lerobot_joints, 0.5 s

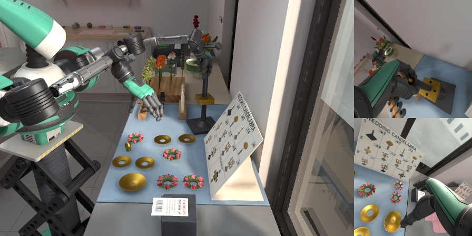R joints 114 20 -87 110 -107 93 -91, 428 48 293, 0 0 -100, 100 0 0, 96, tips 15 -12 123, 21 106 124, 4 106 125, -13 107 122, -28 104 102. L joints 120 63 -106 77 60 -101 89, 527 529 296, 1 3 -100, -12 -99 -3, 19, tips 15 -29 124, 24 -64 125, 6 -64 124, -10 -40 62, -21 -40 56. Torso joints 295. Base. Camera 835 -762 743, -30 84 -46, 94 34 1
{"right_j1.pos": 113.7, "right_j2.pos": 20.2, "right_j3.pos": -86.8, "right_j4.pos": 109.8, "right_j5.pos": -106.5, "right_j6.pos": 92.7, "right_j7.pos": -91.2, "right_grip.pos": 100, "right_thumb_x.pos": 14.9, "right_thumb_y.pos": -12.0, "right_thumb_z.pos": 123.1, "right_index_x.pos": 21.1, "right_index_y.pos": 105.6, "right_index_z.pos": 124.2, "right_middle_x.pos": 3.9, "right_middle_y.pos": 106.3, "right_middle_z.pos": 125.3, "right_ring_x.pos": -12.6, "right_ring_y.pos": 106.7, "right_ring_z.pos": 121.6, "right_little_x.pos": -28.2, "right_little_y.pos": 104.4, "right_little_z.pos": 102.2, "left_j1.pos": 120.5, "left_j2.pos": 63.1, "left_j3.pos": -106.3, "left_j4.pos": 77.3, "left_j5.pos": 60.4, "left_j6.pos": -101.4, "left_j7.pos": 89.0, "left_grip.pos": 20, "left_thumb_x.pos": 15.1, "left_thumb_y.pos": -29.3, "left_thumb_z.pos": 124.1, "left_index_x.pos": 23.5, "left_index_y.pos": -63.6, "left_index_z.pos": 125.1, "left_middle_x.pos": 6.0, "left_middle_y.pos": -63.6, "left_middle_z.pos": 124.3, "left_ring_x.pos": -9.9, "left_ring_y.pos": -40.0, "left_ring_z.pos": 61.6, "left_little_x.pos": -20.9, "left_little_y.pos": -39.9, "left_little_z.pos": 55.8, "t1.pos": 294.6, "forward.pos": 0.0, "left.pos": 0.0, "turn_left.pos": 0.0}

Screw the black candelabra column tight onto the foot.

{"right_j1.pos": 113.6, "right_j2.pos": 20.0, "right_j3.pos": -86.9, "right_j4.pos": 109.7, "right_j5.pos": -106.6, "right_j6.pos": 92.8, "right_j7.pos": -91.2, "right_grip.pos": 100, "right_thumb_x.pos": 14.9, "right_thumb_y.pos": -12.0, "right_thumb_z.pos": 123.1, "right_index_x.pos": 21.1, "right_index_y.pos": 105.6, "right_index_z.pos": 124.3, "right_middle_x.pos": 3.9, "right_middle_y.pos": 106.3, "right_middle_z.pos": 125.3, "right_ring_x.pos": -12.6, "right_ring_y.pos": 106.7, "right_ring_z.pos": 121.6, "right_little_x.pos": -28.2, "right_little_y.pos": 104.3, "right_little_z.pos": 102.2, "left_j1.pos": 119.7, "left_j2.pos": 80.8, "left_j3.pos": -99.1, "left_j4.pos": 86.1, "left_j5.pos": 74.6, "left_j6.pos": -71.9, "left_j7.pos": 29.5, "left_grip.pos": 5, "left_thumb_x.pos": 16.1, "left_thumb_y.pos": -41.5, "left_thumb_z.pos": 121.0, "left_index_x.pos": 22.8, "left_index_y.pos": -58.4, "left_index_z.pos": 123.6, "left_middle_x.pos": 5.8, "left_middle_y.pos": -61.6, "left_middle_z.pos": 123.4, "left_ring_x.pos": -9.9, "left_ring_y.pos": -40.4, "left_ring_z.pos": 57.5, "left_little_x.pos": -21.1, "left_little_y.pos": -40.4, "left_little_z.pos": 52.8, "t1.pos": 294.7, "forward.pos": 0.0, "left.pos": 0.0, "turn_left.pos": 0.0}
